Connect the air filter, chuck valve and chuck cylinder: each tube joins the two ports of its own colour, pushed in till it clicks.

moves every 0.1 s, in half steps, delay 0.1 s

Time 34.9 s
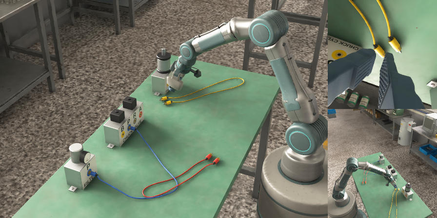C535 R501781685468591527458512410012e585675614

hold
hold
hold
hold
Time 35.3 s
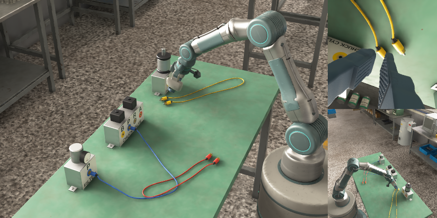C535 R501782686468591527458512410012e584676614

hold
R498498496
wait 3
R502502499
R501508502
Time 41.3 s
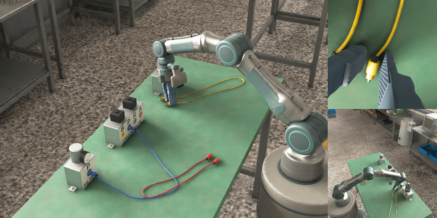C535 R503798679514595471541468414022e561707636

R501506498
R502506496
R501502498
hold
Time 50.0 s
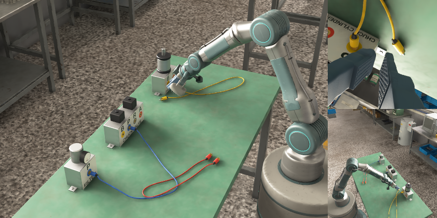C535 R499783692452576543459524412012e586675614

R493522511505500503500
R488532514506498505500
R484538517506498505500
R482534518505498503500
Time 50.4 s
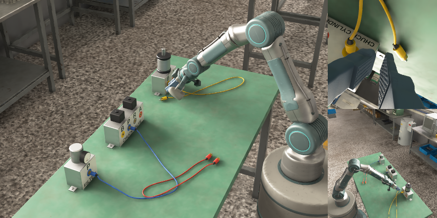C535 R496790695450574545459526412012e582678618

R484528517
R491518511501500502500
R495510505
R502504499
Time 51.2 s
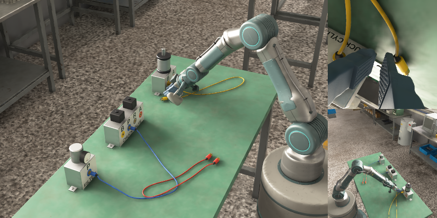C535 R497795695449573546459526413012e580680620

R555504459499500498500
R558498456
R555492459502502499500
R539476470
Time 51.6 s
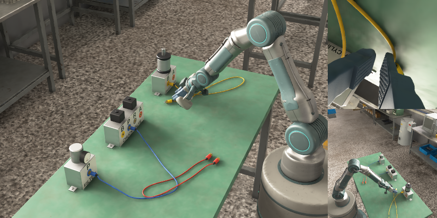C535 R508795687449573546459527413012e586675615

R520456482
R505446494
R498450499
R496462501
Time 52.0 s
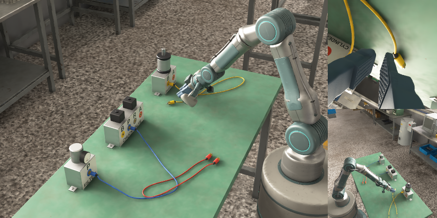C535 R510785685450573547458527413012e591671610

R498474501
hold
hold
hold
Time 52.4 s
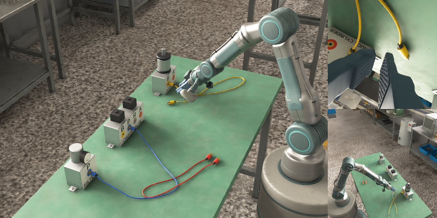C535 R510784686450573547458527413012e593670609

R500498500499498498511
R500498500498498494500
R498502499494494487500
R495504497490490480500
R495506497485482481500
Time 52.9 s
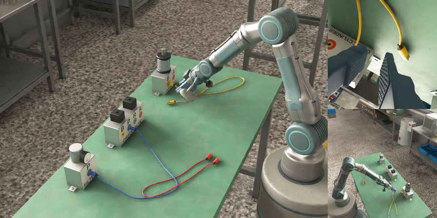C535 R509784686453577543463527411023e592671610

R495504495480478487500
R494502493477476491500
R494500493478474490500
R493502493473468484500
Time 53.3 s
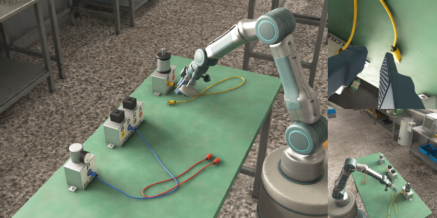C535 R508785685456586526478518404023e590673615

R493504493466460475500
R493506493462452464500
R496508494464450457500
R498506494469450455500
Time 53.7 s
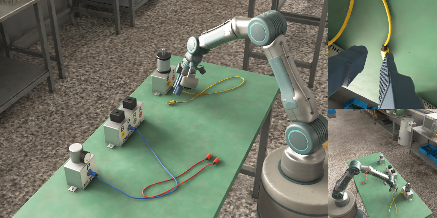C535 R506787684475596490512493401023e581684627

R499506494473452455500
R497504495479460459500
R492508500486470469500
R490506499492482480500
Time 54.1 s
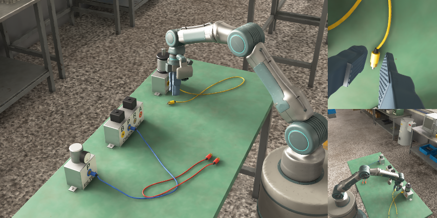C535 R506788684504596473533474409023e567702637

R492504499496490490500
R496500498
R498500499
hold
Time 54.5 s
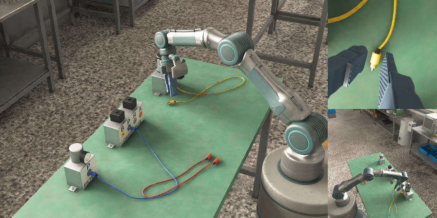C535 R504789684512595471537469412023e563707638

hold
hold
R503500495
R503506493
R506516487
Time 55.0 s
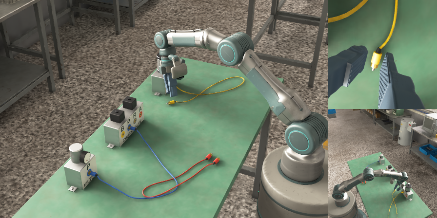C535 R504790684512595471537469412023e563707638

R508524484
R508528482
R507528486
R504522491
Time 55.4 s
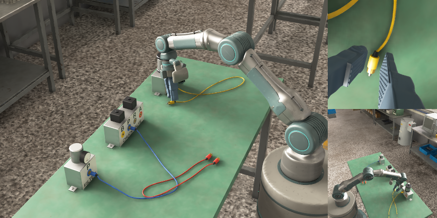C535 R505795681512595471537469412023e563705637

R502516496499500502492
R501510498
R503506499
R502504496
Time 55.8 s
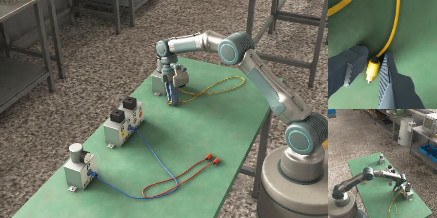C535 R505798681512595471537469413015e563706637

R501502498
hold
R502502496501500498485
hold
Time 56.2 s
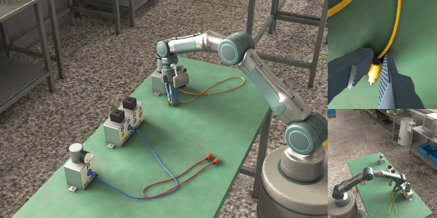C535 R505799681511595472537470412013e563706637

hold
R502500496498500499500
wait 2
R502492496
R502478496
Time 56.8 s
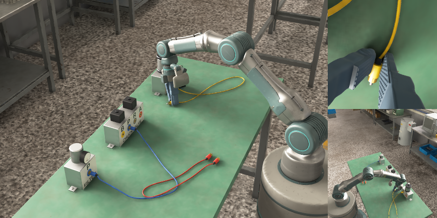C535 R505799681512595472537469412012e563706637

R500454496500502500500
R499432488502504501500
R489426462504510502500
R480434432505516502500
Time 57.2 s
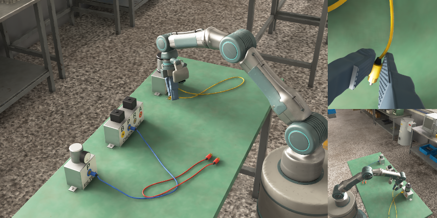C535 R505788678510595472534470411012e565700634

R473456406508524501500
R469474396510530502500
R467490390512532502500
R467494392512532503500
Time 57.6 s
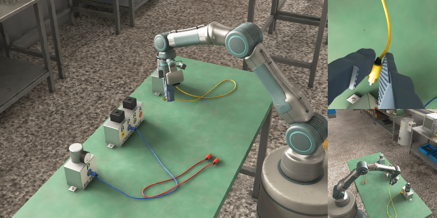C535 R498782659504597477517477404012e569688620

R467496391512532502500
R467496392510532501500
R467496391510532501500
R469496391512532500500
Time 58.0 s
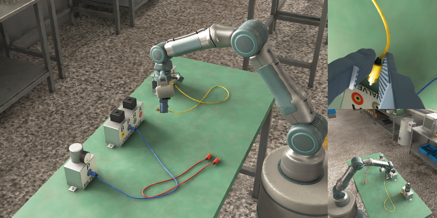C535 R491782637499599485495485401012e570681607

R470494393512532500500
R470494394512530497500
R466498396510532497500
R460504398510532498500
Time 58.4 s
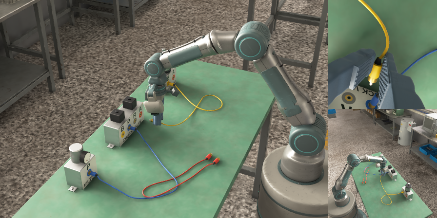C535 R485781616499600494474494404012e569678595

R449514410510528497500
R436524429508522497500
R431534467504514499500
R439534500
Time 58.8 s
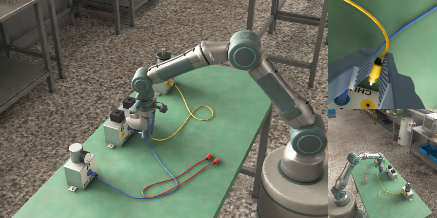C535 R472786601501600500458500409012e559685588

R459526517499502503500
R476516516
hold
R499500503
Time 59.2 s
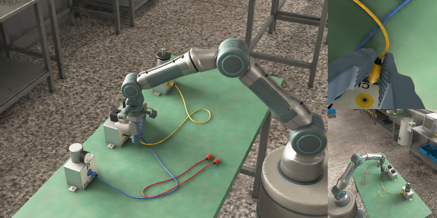C535 R466791604500600500458500409012e554690590

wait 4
R503496501
R504496503
hold
hold
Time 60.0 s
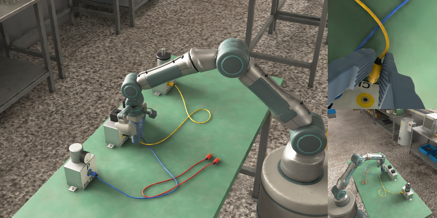C535 R466791604500600500458500409012e554690590

hold
R498496501
R495496504
R490496507
R486496509501500502500
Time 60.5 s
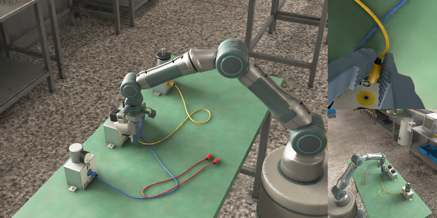C535 R464790605500600500458500409012e553691591

R482496509
R483498510
R486498509501500502500
R492496506
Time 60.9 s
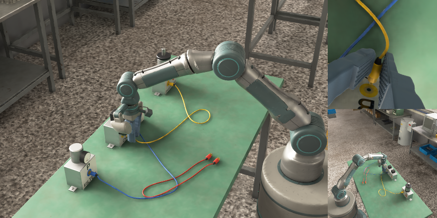C535 R461791606499600500458500409012e551694591

R495496503
R493496503
R492498506
R492498506
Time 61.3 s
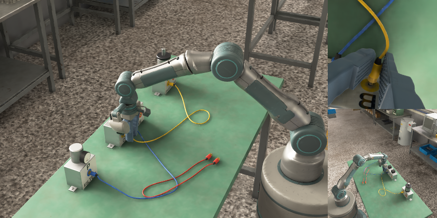C535 R460790607499600501458500409012e549695592

R490498507
R486498507
R486500507
R486500507
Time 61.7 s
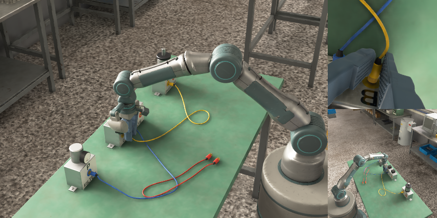C535 R458790608499600501457500410012e548697592

R487500506
R486500507
hold
hold
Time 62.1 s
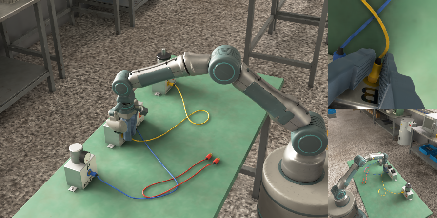C535 R458790608500600500457500410012e547698592

R493500503
R498500501
R502500499
R504500498
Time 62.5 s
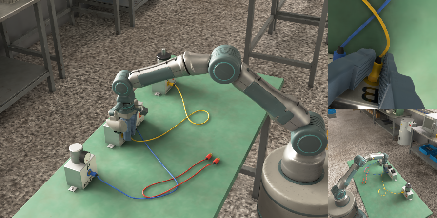C535 R458790608499600500458500409012e548697592

hold
hold
R502500499500500500510
R500500500500500500508
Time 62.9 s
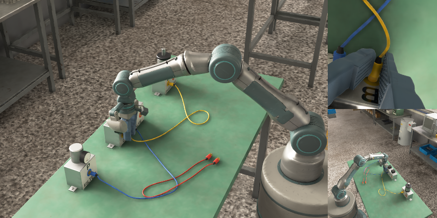C535 R458790608499600501457500409012e548696592

hold
R501498497
hold
hold
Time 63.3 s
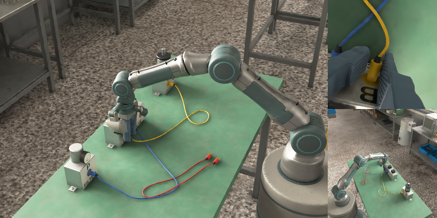C535 R457790607499600501458500409020e548697592

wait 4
R504494500500500500503
R506488499
R517472494
R530460488
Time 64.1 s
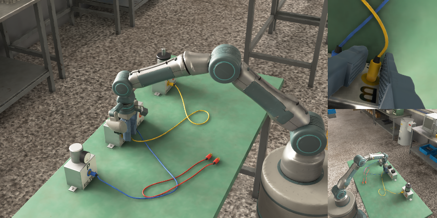C535 R458789607499600501458500409023e549695592

R554454474498510501500
R576458464496522502500
R588466461493540504500
R588474465491554505500
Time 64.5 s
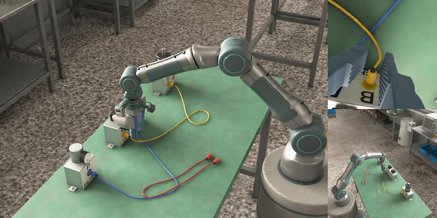C535 R469781602498600499449498414023e562683588

R583484469492564505500
R580488471491568508500
R579494474493570510500
R580496476493572509500
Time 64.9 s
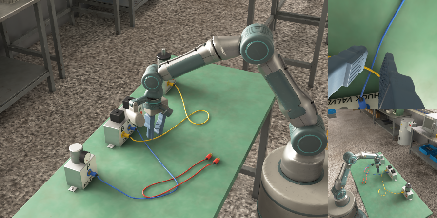C535 R485779595491599496417490445023e578672586

R579500477494572510500
R579500480495572511500
R579502482498570512500
R580502481500570512500
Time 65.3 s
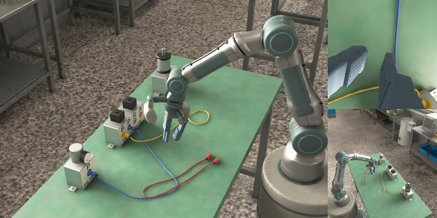C535 R500779591481598499402481491023e595665582

R581504482501570510500
R581504483503570510500
R580508483504566509500
R581514483505560509500
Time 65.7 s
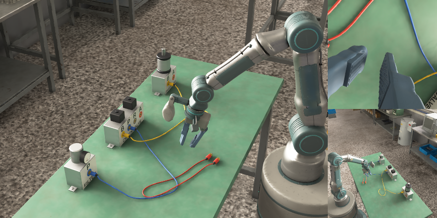C535 R516780587475596510411473536023e610662579

R565524489504542505500
R543532495502526503500
R521528499
R507516500500506500500
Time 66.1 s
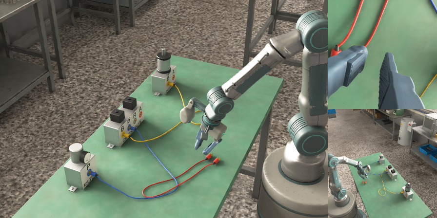C535 R527786585475595519425469558023e613661578

hold
hold
hold
B499500500
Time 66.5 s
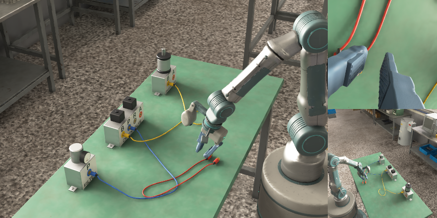C535 R527787585476595519425469559023e612661578

B490498500
B476495500
B463493501
B461492501
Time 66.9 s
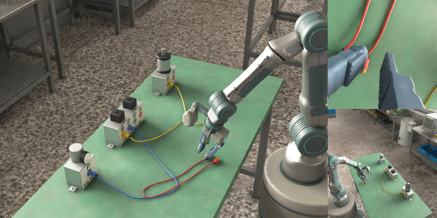C535 R532787583476595519425469559023e620661575

B469494500
hold
hold
hold
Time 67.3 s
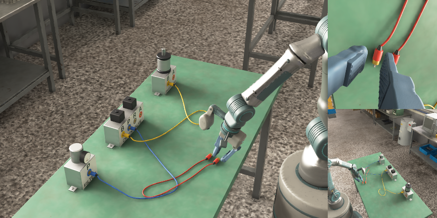C535 R542787579475595519425469559023e627661572

hold
hold
hold
hold
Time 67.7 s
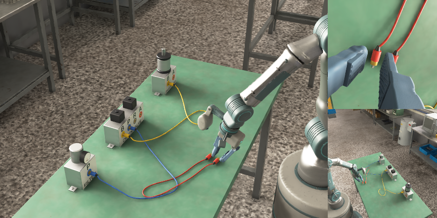C535 R542787579476595519425469559023e627661572

hold
R501500502
R500506503
R495514506
R492520506500502500500
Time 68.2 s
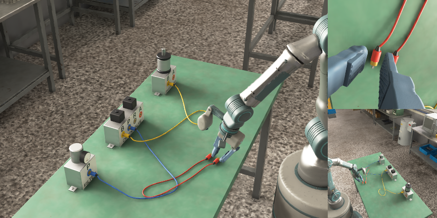C535 R541789580476595519425469559023e625661572

R489526508
R489530508500502500500
R490530507
R495526504
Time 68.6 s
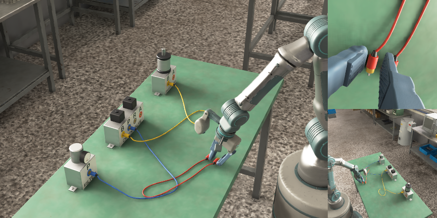C535 R539795581476595519426469560023e618663572

R501518502
R503510500500502503492
R501506502
R501506502500500500500
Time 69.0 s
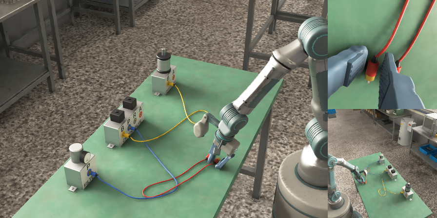C535 R538798581475595519427469560015e615663571

R501506502
hold
hold
R503500500500500500485
hold
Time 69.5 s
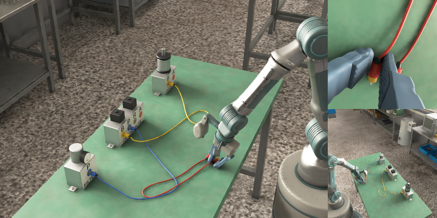C535 R538799581476595519426469560014e614664571

hold
hold
hold
hold
R503496500
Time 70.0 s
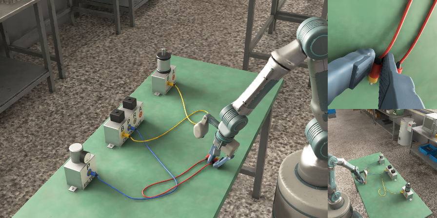C535 R538799581476595519426469560013e614664571

R503490500
R502470499500498500500
R500448503500494500500
R486430515499480498500
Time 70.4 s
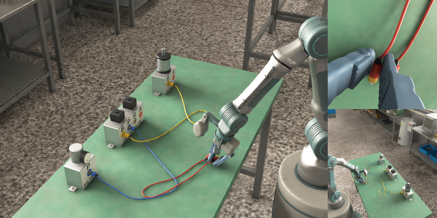C535 R538794582476595519425469559013e618663572

R472426533496466495500
R456442549494452492500
R447464561495442491500
R441482568496434491500
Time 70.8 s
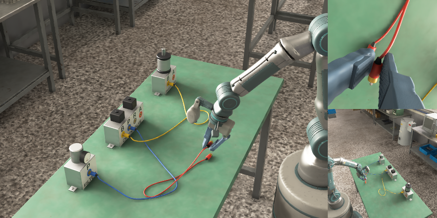C535 R530783590476597509410475535013e620662575

R441490572499430490500
R439494574499428488500
R438496573501426488500
R439496573502426490500
